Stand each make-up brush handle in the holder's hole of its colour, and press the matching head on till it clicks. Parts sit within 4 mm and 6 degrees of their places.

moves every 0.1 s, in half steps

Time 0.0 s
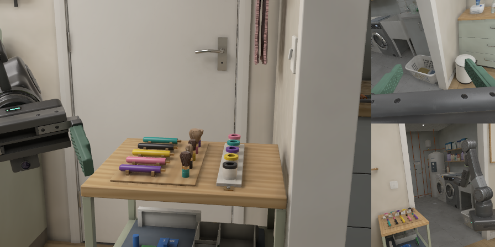C515 R464544354539524411408511462110e401449402

R499498501
B503498498
B511493494
B521485488
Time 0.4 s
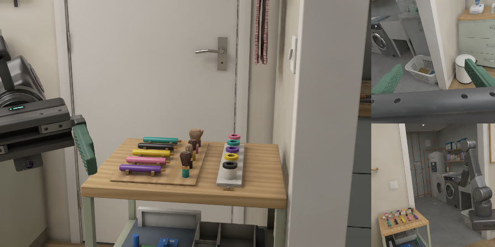C515 R466544354538524411408512463110e403449403

B532477481
R504502501 B540471476
B546467472
B550464470
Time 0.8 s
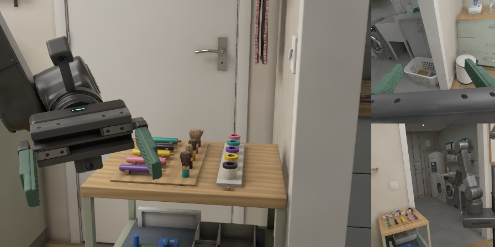C515 R481544353533524409406511469110e422449405

B552462468
B552462469
B549465470
B544468473
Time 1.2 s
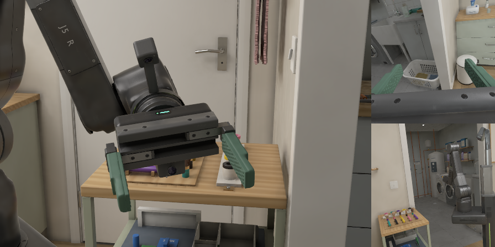C515 R506544348523524406403511479110e449449407

B538473477
B529480483
B519487489
hold
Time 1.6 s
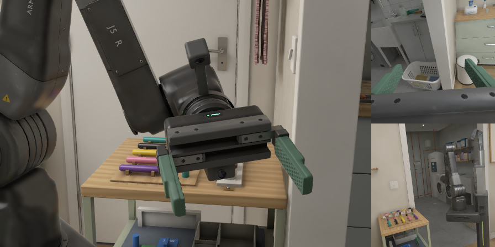C515 R517544346519524405402511484110e465449407

hold
hold
hold
hold
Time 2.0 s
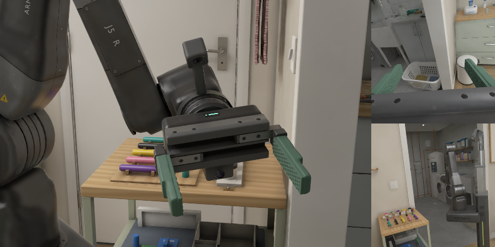C515 R516544346519524405402511483110e465449407

hold
hold
R501500514501500506500
R503500530504500512500
R506498551508498521500
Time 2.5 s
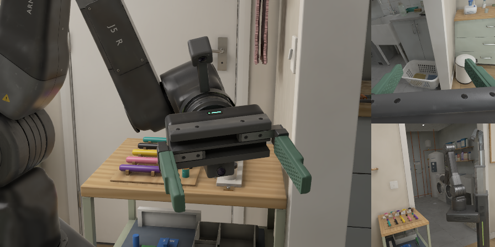C515 R517544348518526405402507483110e465449409

R507496568510498530500
R508490582512498533500
R508486587517496534500
R505484590519496533500
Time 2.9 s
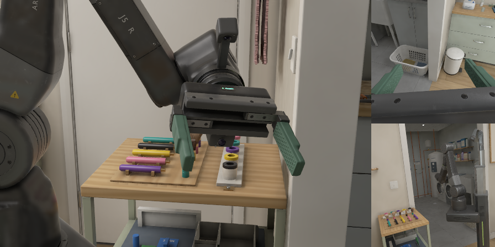C515 R518543362513536408402489482110e458447417

R503484591519494533500
R502484593519494533500
R498484595521494531460
R494486597522492530460
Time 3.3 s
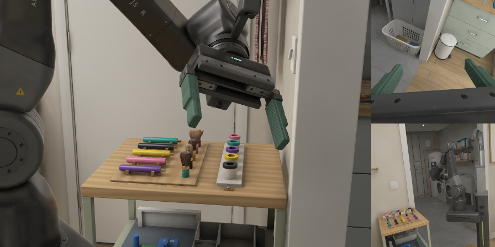C515 R519539384506553415410467473110e451446421

R490488597522492530460
R487492598523490528460
R486496599524490529460
R483502600525490527472
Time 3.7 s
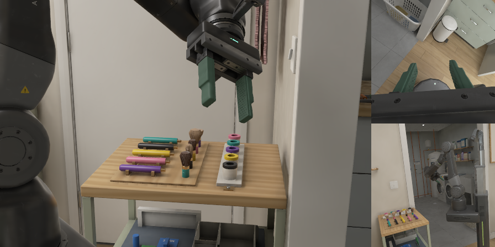C515 R517538406499567426421454460045e448445424

R482506602525490527500
R477510601525490525500
R475514602525488525500
R472520603526488526500
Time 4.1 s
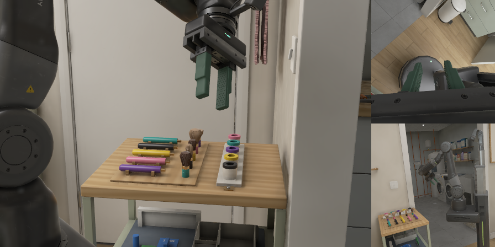C515 R513539425493577437432449446038e448446427

R471524604527488524500
R469530603529488522500
R465534603529488522500
R463538602529488522500
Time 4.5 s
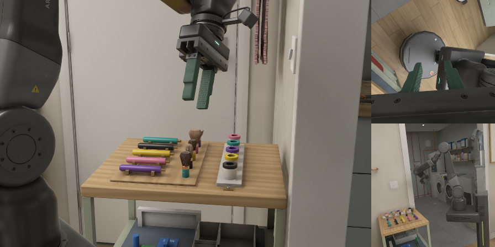C515 R505546450483587454450452428038e450447433

R464540600527488521500
R465542598528488520500
R463544597528488520500
R462546596529488518500
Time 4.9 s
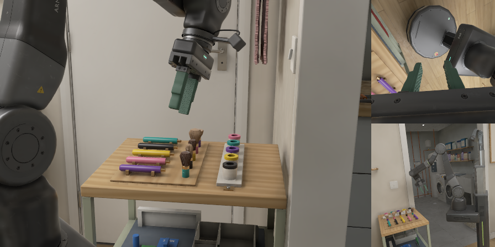C515 R497554472473591470465461415038e453449441

R463550595529488518500
R463550595529490518500
R464550593530490516500
R466552594533490515500
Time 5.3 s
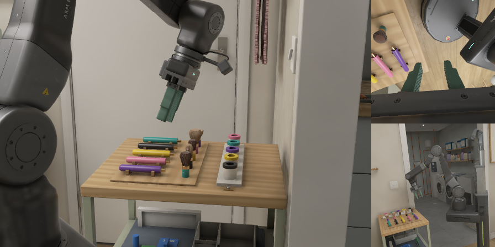C515 R489565493463592486478476405038e457453451

R467552592532490517500
R470548587530492516500
R474544576528494512500
R483530551519496507500
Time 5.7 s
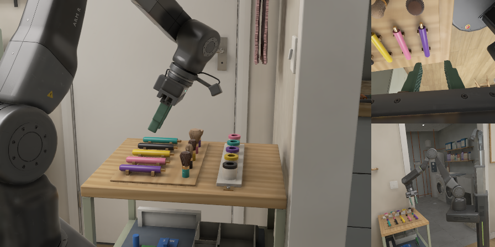C515 R481575512453588502487495401038e461459462

R491518525511498505500
R498506508
hold
hold
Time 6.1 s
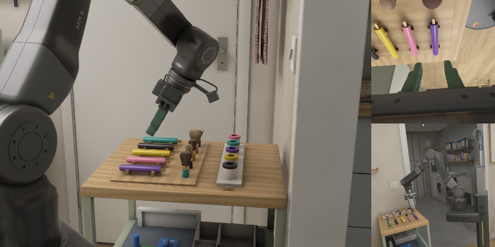C515 R480577516451587506488500401038e462460464

R502500497
hold
R500500496
hold
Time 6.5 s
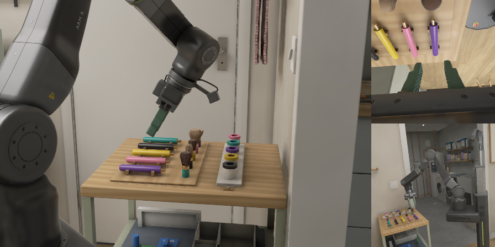C515 R480577516451587506487500401038e463460464

R500498496
hold
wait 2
R499512497
R500530496
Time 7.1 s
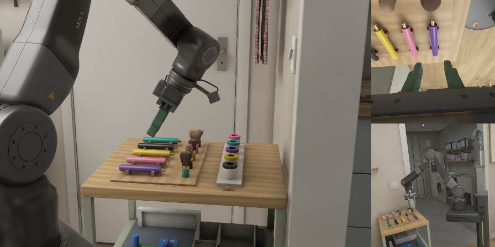C515 R481578515451587506487500401038e463461464

R500554493500502500500
R496574491
R485580493
R478574498
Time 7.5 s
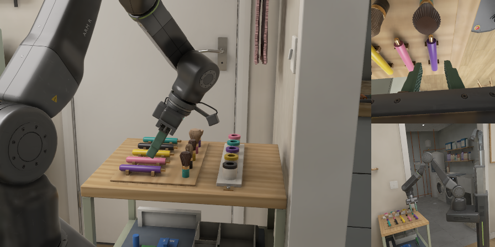C515 R480592514451587506487500401038e467467471

R477554500
R481536500
R488520500
R491514499
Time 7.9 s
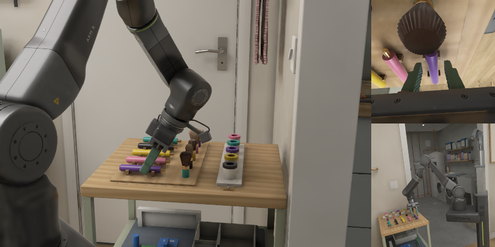C515 R476601515451587506487500401038e468471477

hold
R498502499
hold
R499498497500500500462
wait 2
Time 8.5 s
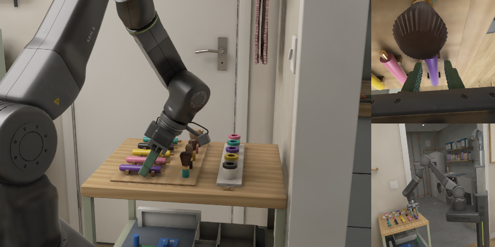C515 R475602515451587506487500401038e468471477

hold
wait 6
R498498499
hold
R498498499
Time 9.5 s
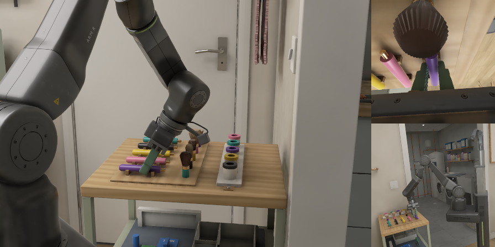C515 R475602515451587506487500401016e468471477

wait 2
R499480497
R503462499501500498500
R512446503501498487500
R525440509500496474500
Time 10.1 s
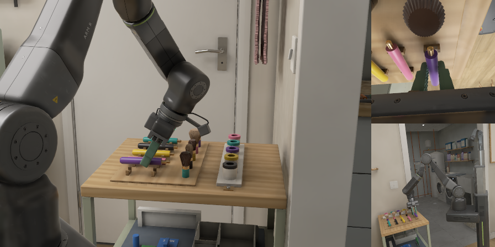C515 R476597515453588507487500401016e465467473

R533440511499496464500
R539446512500496462500
R539448512500496462500
R539448512501496461500
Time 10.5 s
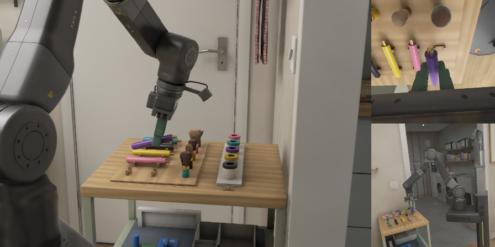C515 R484584518479598505491503400016e456459465

R541450514499496460500
R541452514499496460500
R544458516499494460500
R549466516501494461500
